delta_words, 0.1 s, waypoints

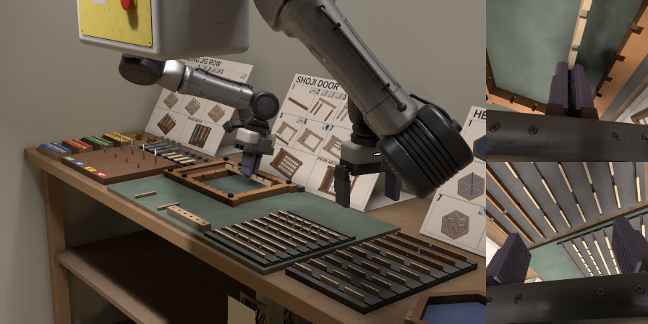R 230 428 1295, 0 100 0, -93 0 -36, 94. L 13 533 1823, -22 97 -14, 76 26 59, 5. Base. Camera 581, 0 27 96, 100 1 0

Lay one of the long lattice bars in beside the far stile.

R up 1 away 1 L right 4 down 2 near 2 tipnear 1 tipright 1 close 5 B500501500
